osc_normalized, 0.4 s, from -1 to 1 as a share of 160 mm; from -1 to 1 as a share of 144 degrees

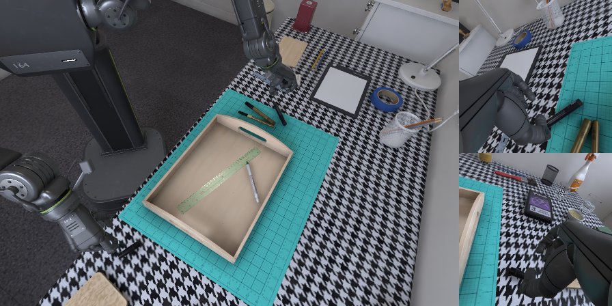R 594 130 104, -7 29 -96, 97 25 1, 15, tips 14 20 90, 14 59 91, 5 36 62, -9 34 55, -18 33 50. L 262 659 104, 8 0 -100, 1 -100 0, 14, tips 14 -20 91, 14 -58 92, 5 -37 62, -9 -34 55, -18 -33 50. Camera 785 307 665, -51 19 -84, 26 96 6

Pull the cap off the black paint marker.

[-0.108, -0.073, 0.144, 0.000, 0.000, 0.000, 0.62, 0.000, 0.000, 0.000, 0.000, 0.000, 0.000, 0.000, 0.000, 0.000, 0.000, 0.000, 0.000, 0.000, 0.000, 0.000, -0.056, -0.125, 0.141, 0.000, 0.000, 0.000, 0.64, 0.000, 0.000, 0.000, 0.000, 0.000, 0.000, 0.000, 0.000, 0.000, 0.000, 0.000, 0.000, 0.000, 0.000, 0.000]
